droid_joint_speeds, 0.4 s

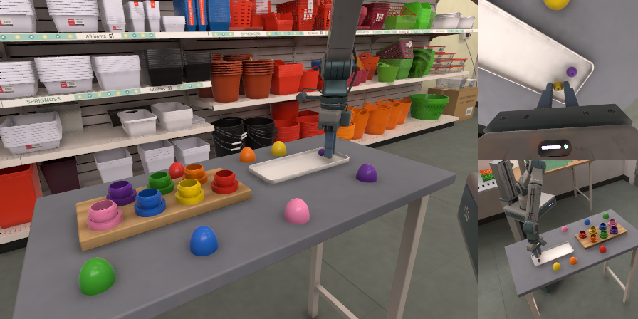R joints 19 48 -34 103 39 41 -75, 429 -355 30, 0 0 -100, 0 -100 0, 21. Torso joints 536. Base. Camera 291 424 304, 44 -82 -36, -89 -46 -4

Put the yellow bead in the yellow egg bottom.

[-0.34, -0.26, -0.21, 0.05, -0.16, 0.22, 0.29, 0.83, 0.003, 0.000, 0.000, 0.000]
